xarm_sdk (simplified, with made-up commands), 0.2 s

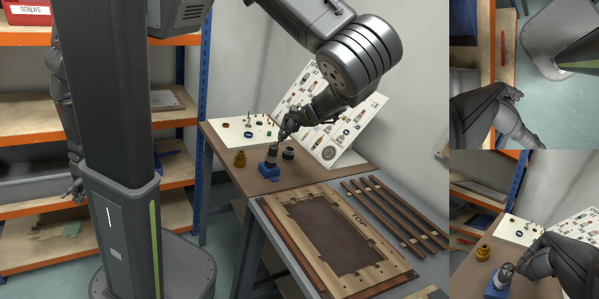R 244 -327 938, -15 26 -96, 81 59 3, 0, tips 12 33 104, 14 43 105, 5 38 54, -9 35 48, -18 35 44. L -111 273 624, -81 -5 -58, -56 -18 81, 81, tips 13 10 103, 18 -89 104, 3 -90 105, -11 -90 102, -24 -88 86. Base. Camera -521 -512 1375, 75 37 -55, 49 -87 9
right.set_servo_cartesian([244.1, -326.9, 938.2, 178.2, -17.1, 126.5])
right.set_gripper_position(0)
right.move_thumb(12.3, 32.8, 104.1)
right.move_index(13.9, 43.1, 105.3)
right.move_middle(5.2, 37.8, 53.8)
right.move_ring(-8.9, 35.2, 47.9)
right.move_little(-18.2, 35.0, 43.5)
left.set_servo_cartesian([-111.5, 272.6, 624.5, 125.8, 6.8, -81.4])
left.set_gripper_position(850)
left.move_thumb(12.6, 10.5, 103.3)
left.move_index(17.7, -89.1, 104.2)
left.move_middle(3.4, -89.6, 105.2)
left.move_ring(-10.5, -90.1, 102.1)
left.move_little(-23.7, -87.9, 85.7)
base.move(0.0, 0.0, 0.0)

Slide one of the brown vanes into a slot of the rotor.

right.set_servo_cartesian([243.7, -326.2, 934.8, 178.2, -17.2, 125.6])
right.move_thumb(13.3, 38.8, 102.0)
right.move_index(14.7, 36.8, 102.8)
right.move_middle(5.2, 37.8, 53.7)
right.move_ring(-9.0, 35.3, 47.6)
right.move_little(-17.8, 34.5, 43.9)
left.set_servo_cartesian([-111.3, 272.6, 624.6, 125.7, 6.8, -81.4])
left.move_thumb(12.6, 10.4, 103.3)
left.move_index(17.7, -89.0, 104.2)
left.move_middle(3.4, -89.5, 105.2)
left.move_little(-23.6, -87.9, 85.7)
base.move(-0.1, 0.0, 0.0)
